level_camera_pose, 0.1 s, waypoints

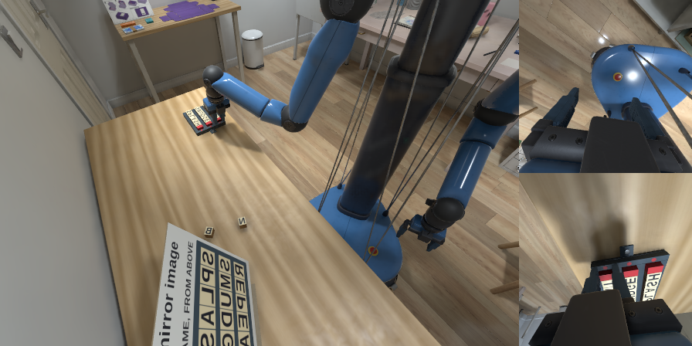R -215 633 831, -13 97 20, -85 0 -53, 25. L 530 872 364, 0 100 0, -84 0 54, 94. Base. Camera 1448, -4 77 63, 100 6 0
R446658458487597520415500447025 L633718341500600500416500554094 B500500500

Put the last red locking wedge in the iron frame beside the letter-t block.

R446658458488597520415500447033 L632718341499600500416500554094
